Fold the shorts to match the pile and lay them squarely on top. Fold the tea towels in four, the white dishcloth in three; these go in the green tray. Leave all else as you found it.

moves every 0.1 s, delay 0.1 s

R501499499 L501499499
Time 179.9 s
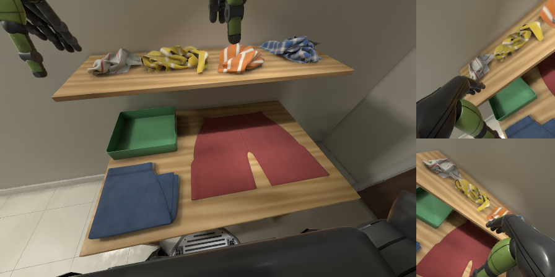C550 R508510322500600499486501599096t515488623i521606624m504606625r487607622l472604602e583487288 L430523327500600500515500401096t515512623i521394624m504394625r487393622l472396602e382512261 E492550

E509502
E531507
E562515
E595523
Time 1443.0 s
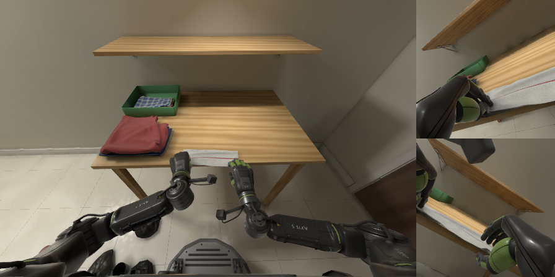C546 R525629334485567573500426567025t515527624i521567625m504568625r487567622l473570609e607606266 L478628345500585552525551417000t512444620i522445627m503455624r487453622l472451610e413616272 E500546

R499503513
R499502509
hold
hold
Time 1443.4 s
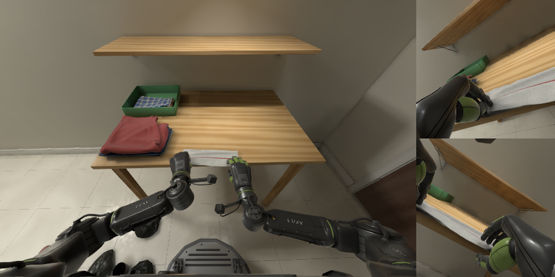C546 R525630339485567572500427568025t515527624i521567625m504568625r487567622l473570609e606606268 L478628345500585552525551417000t512444620i522445627m503455624r487453622l472451610e413616272 E500546

hold
R500500502499500500500
R500500506
R500500508
R499500508499500500500
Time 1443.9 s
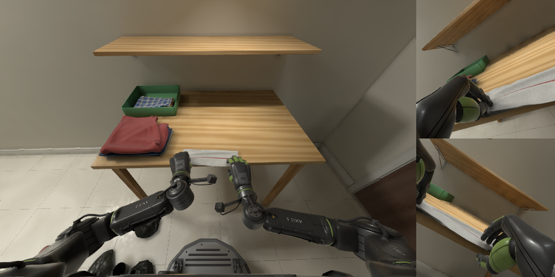C546 R525631340485568572500427569025t515527624i521567625m504568625r487567622l473570609e605606269 L478628345500585552525551417000t512444620i522445627m503455624r487453622l472451610e413616272 E500546

R499499508
R499499508498500500500
R500499508
R500498507499500500500
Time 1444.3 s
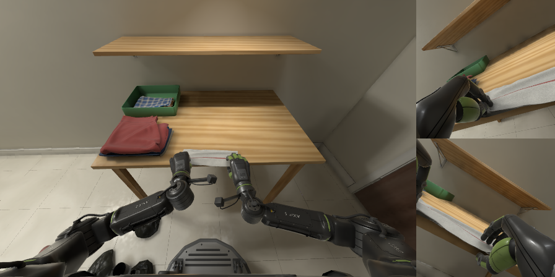C546 R525631344485570570500429570025t515527624i521567625m504568625r487567622l473570609e605605270 L478628345500585552525551417000t512444620i522445627m503455624r487453622l472451610e413616272 E500546

hold
R499499501
hold
hold
hold
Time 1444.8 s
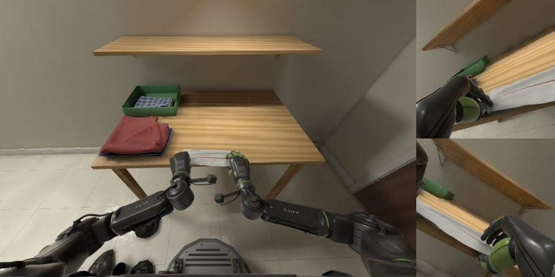C546 R525630345485570570500429571025t515527624i521567625m504568625r487567622l473570609e605605271 L478628345500585552525551417000t512444620i522445627m503455624r487453622l472451610e413616272 E500546

R500500499
R500501499
R500501500
R499501500
R499501500
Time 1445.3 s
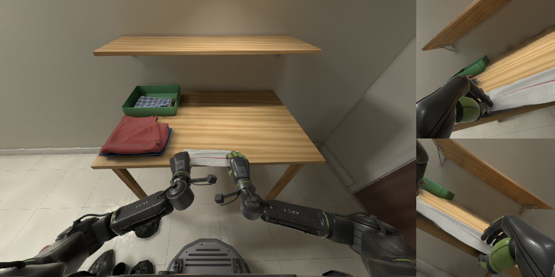C546 R525631345485570570500429571025t515527624i521567625m504568625r487567622l473570609e605605271 L478628345500585552525551417000t512444620i522445627m503455624r487453622l472451610e413616272 E500546

R500501500
R500501500
R500501500
R499501500
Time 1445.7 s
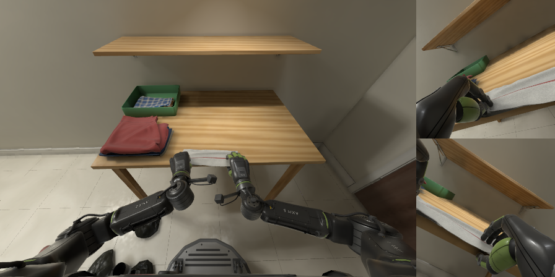C546 R525632345485570570500429571025t515527624i521567625m504568625r487568622l473570609e605605271 L478628345500585552525551417000t512444620i522445627m503455624r487453622l472451610e413616272 E500546

R499501500
R500502500
R500499500m500499500
hold
